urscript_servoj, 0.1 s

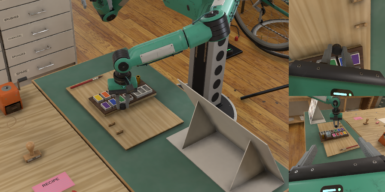R joints 28 28 -7 129 -103 75 -26, 528 -125 1075, 42 86 -31, 91 -37 20, 110. L joints 95 35 -113 70 -79 71 92, 728 298 858, 2 0 -100, 87 -50 2, 25. Torso joints 593. Camera 1593 1439 1975, -52 -61 -60, -76 65 0
servoj([0.4862, 0.4949, -0.1212, 2.2460, -1.7979, 1.3036, -0.4586]) # right
rq_move(0) # right
servoj([1.6625, 0.6182, -1.9782, 1.2131, -1.3829, 1.2430, 1.6015]) # left
rq_move(196) # left
set_torso([0.593])

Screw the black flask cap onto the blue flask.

servoj([0.4933, 0.4954, -0.1214, 2.2466, -1.7967, 1.3073, -0.4518]) # right
servoj([1.7453, 0.6737, -1.9922, 1.4168, -1.4336, 1.2208, 1.7518]) # left
rq_move(218) # left
set_torso([0.590])
